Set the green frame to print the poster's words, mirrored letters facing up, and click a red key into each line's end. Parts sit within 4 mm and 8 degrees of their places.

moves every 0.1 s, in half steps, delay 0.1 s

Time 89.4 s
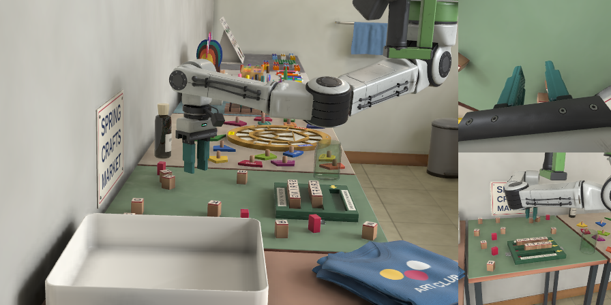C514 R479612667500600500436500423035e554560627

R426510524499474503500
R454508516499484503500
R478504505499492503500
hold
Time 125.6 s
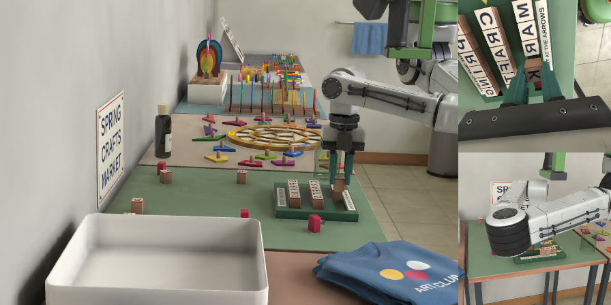C514 R567610643500600500600500498024e637561600

R500536500
R501530502
R501522502
R500516504
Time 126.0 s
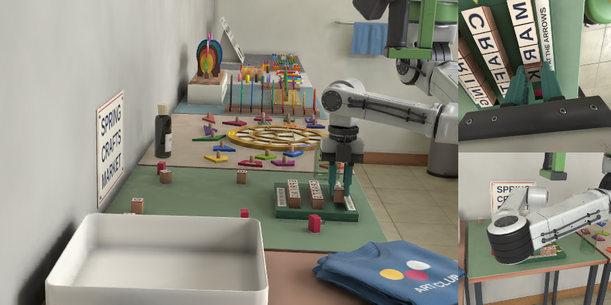C514 R567617644500600500600500498024e638565602

hold
hold
R500500500
hold
hold
R500500500500500500511
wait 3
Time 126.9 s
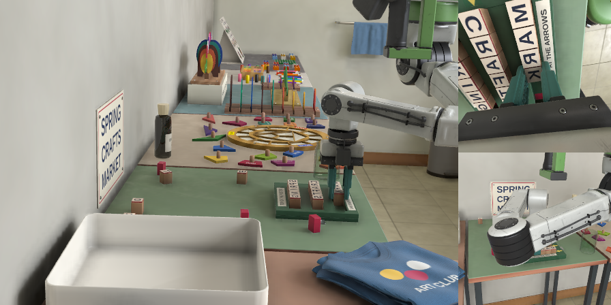C514 R567619644500600500600500498024e638566602

hold
hold
hold
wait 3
R500480500
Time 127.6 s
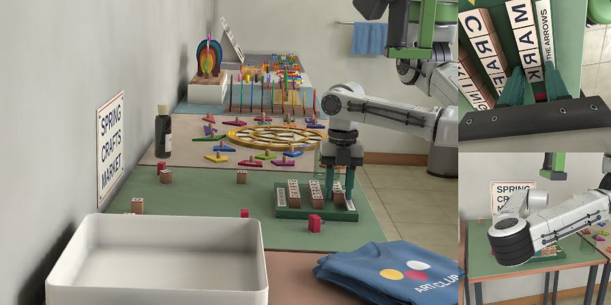C514 R567619644500600500600500498035e638566602

R500460500
R497458504
R492470507
R473482521500502500500
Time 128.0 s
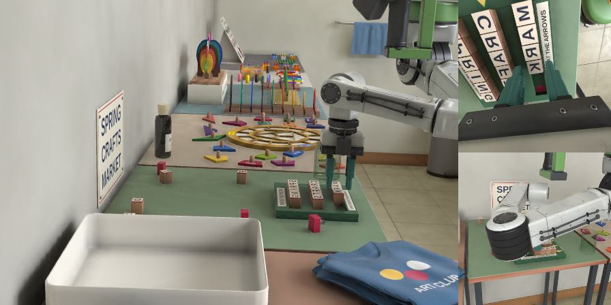C514 R566612645500600500600500498035e636563601

R453490539500504500500e417492490
R433496557500504500500
R419498569500504500500
R411500575500506500500
